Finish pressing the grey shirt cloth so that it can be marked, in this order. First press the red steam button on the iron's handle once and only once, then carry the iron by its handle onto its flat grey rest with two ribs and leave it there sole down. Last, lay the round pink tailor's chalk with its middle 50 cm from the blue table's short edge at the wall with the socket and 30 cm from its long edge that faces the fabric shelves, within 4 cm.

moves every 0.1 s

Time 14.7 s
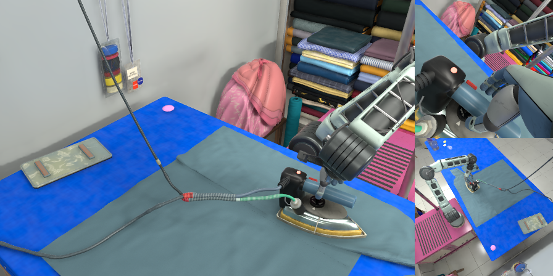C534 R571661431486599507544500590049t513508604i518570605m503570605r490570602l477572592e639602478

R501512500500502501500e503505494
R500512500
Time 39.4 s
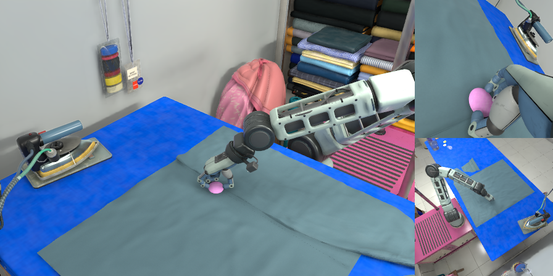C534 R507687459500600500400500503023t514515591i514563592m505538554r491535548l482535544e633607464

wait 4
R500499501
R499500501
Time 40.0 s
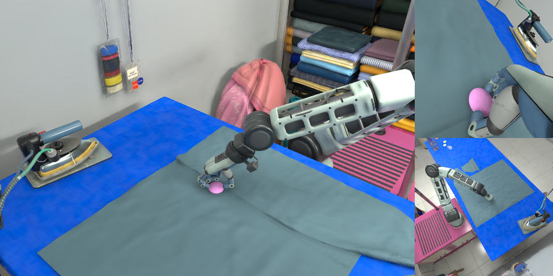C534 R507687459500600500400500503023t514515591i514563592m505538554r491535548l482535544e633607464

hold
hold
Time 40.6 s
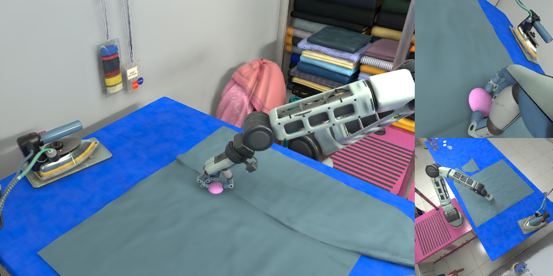C534 R507687459500600500400500503023t514515591i514563592m505537556r491535549l482535544e632607464

Rt499492502i499509502m500500505r500499507l501498506
Rt499492502i499509502m500500505
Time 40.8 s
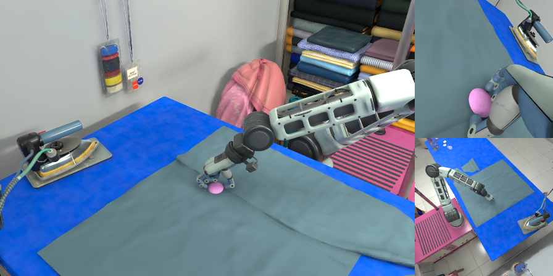C534 R507687459500600500400500503031t513509593i513569594m505537559r491534553l482533548e632607464

Rm500499504
R501497501i500501500l500500501
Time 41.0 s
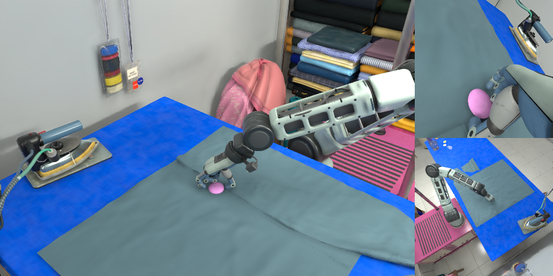C534 R507687459500600500400500503035t513507593i513572595m505537562r491534555l482533550e632607464

R501493501t500498500
R501487500
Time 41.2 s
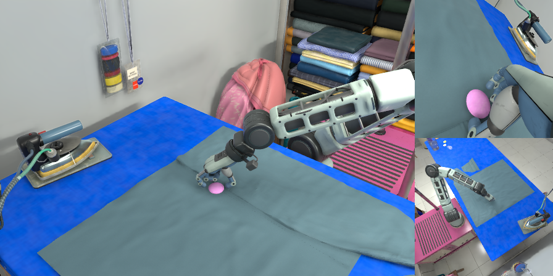C534 R507685459500600500400500503035t513506594i513572594m505536562r491534555l482533550e633607464

R502479500500500501500t500500499
R505473501500500504500t500501500e518509500
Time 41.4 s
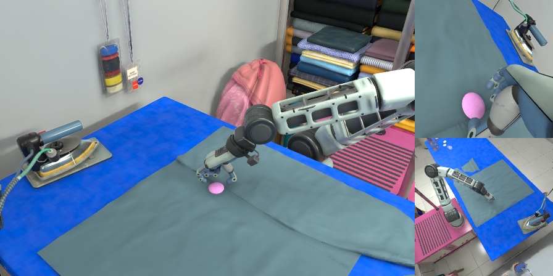C534 R507681459499600500400499503035t513506593i513572594m505536562r491534555l482533550e635608464

R510468501500500508500e529515500
R513466500500499510500e534519501
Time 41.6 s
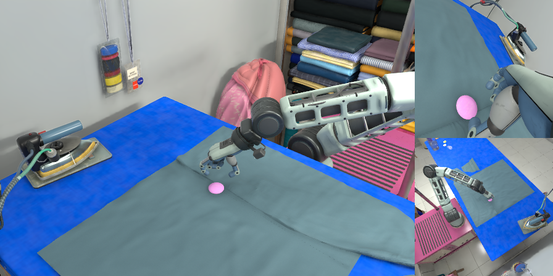C534 R509673459492600500400492503034t513507593i513572594m505536562r491534555l482533550e640611464

R513468500500500511500e533520501
R511475500500500509500e527518501
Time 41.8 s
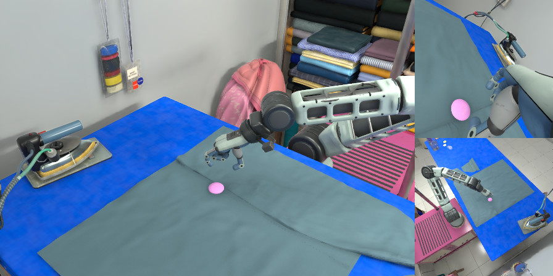C534 R512667459484599500401484503034t513507594i513572594m505536562r491534555l482533550e648615465

R508483500501500506500e518513500
R504490501501500504500e510507500
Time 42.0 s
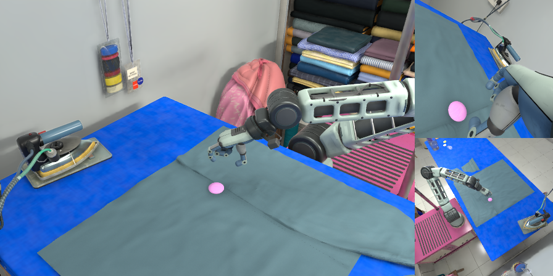C534 R513664459480598501402480503034t513507594i513572594m505536562r491534555l482533550e652618465

R502495501500500502500e505503500
hold
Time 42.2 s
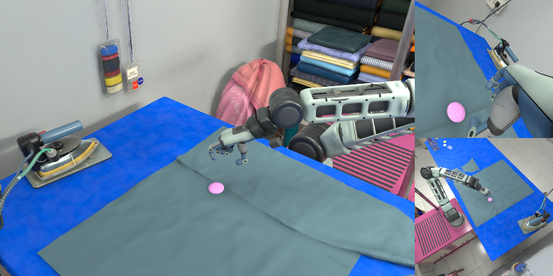C534 R513663459479598501402479503034t513507594i513572594m505536562r491534555l482533550e653619465

hold
R500499501
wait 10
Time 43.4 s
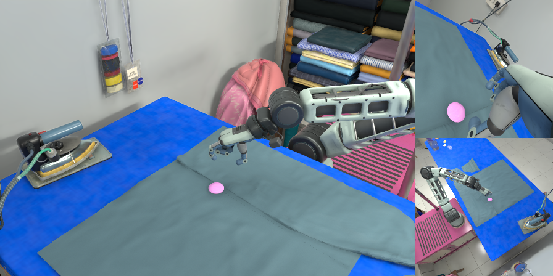C534 R513663459479598501402479503034t513507594i513572594m505536562r491534555l482533550e653619465

hold
hold
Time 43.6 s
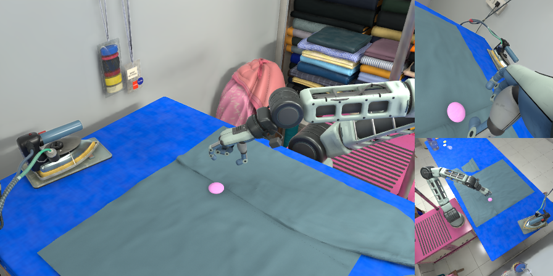C534 R513663459479598501402479503034t513507594i513572594m505536562r491534555l482533550e653619465

done
